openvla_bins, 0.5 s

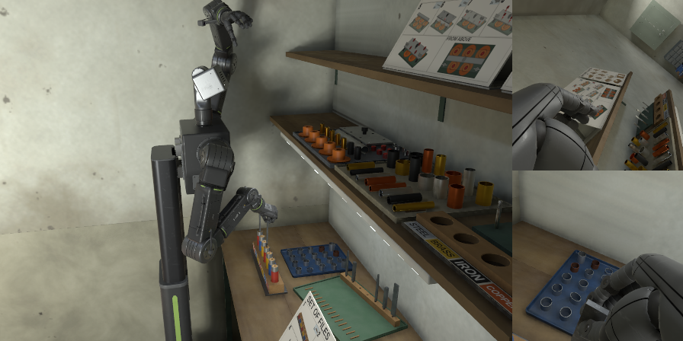R 50 209 1804, -5 73 68, 98 -8 16, 0, tips 14 32 104, 20 45 105, 6 44 105, -9 36 47, -18 35 43. L -56 -455 1448, 41 89 -18, -33 33 88, 81, tips 13 10 103, 18 -89 104, 3 -90 105, -11 -90 102, -24 -88 86. Base. Camera 1816, -2 -95 -32

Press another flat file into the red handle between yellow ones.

125 142 135 123 120 117 0 131 141 116 126 120 123 127 121 122 128 128 128 128 128 128 128 128 128 128 128 128 255 128 128 128 128 128 128 128 128 128 128 128 128 128 128 128 128 128 128
